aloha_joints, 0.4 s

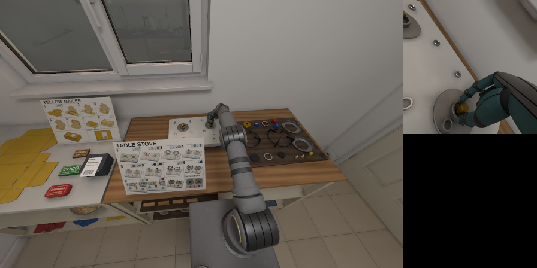R joints -4 65 -14 52 41 32 -42, 702 16 88, 0 0 -100, 97 25 0, 6, tips 5 26 105, 22 53 107, 5 37 60. Torso joints 584. Base. Head -6 49. Camera 18 151 753, 66 -7 -75, -10 -100 0
[-0.071, 1.143, -0.243, 0.909, 0.708, 0.552, -0.726, 0.08, 0.005, 0.026, 0.105, 0.022, 0.053, 0.107, 0.005, 0.037, 0.060, 0.584, 0.000, 0.000, 0.000, -0.099, 0.851]

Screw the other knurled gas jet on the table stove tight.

[-0.071, 1.143, -0.243, 0.909, 0.708, 0.552, -0.726, 0.00, 0.013, 0.039, 0.104, 0.018, 0.037, 0.103, 0.005, 0.037, 0.059, 0.584, 0.000, 0.000, 0.000, -0.100, 0.850]
